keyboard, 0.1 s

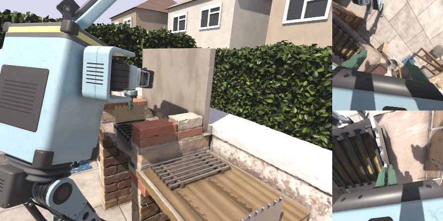R -227 347 1324, 0 100 0, -52 0 86, 6. L -563 106 1220, 0 100 0, -91 0 41, 110. Base. Camera 506, 1 26 97, 100 -5 0

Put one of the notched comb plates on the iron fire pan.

R> a1 f1 s1 i1 l1 x6
